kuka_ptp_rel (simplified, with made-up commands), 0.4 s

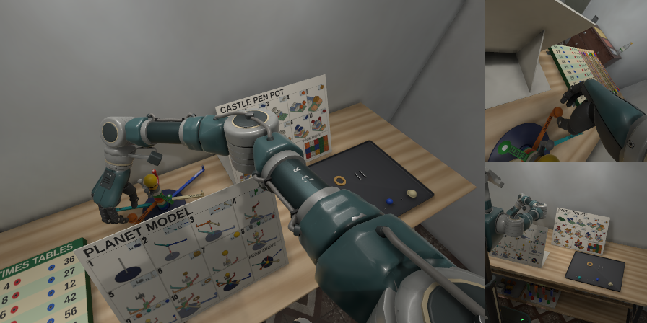R joints 76 5 -93 55 118 -75 -88, 523 127 138, -1 -1 -100, -65 76 0, 28, tips 15 25 124, 24 68 125, 6 69 125, -10 40 64, -21 39 57. Torso joints 747. Base. Head -24 50. Camera 125 -33 704, 59 -26 -77, -41 -91 0

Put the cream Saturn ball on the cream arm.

PTP_REL {A1 7.30, A2 8.65, A3 0.91, A4 10.07, A5 3.15, A6 1.48, A7 11.06}
GRIP(29.0)
SET_ring({ring_x 0.1, ring_y 0.5, ring_z 0.9})
